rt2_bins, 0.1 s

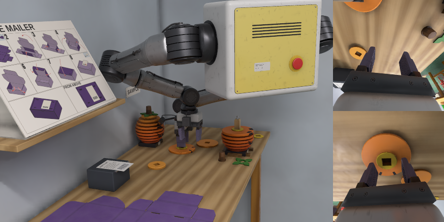R 522 82 38, 0 0 -100, 86 -51 0, 60. L 372 100 108, -1 0 -100, -64 -77 0, 61. Base. Camera -1031 609 592, 93 -27 -24, -29 -95 -5

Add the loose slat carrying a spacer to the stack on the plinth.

0 130 117 129 128 128 156 66 131 128 127 128 127 124 81 128 128 128
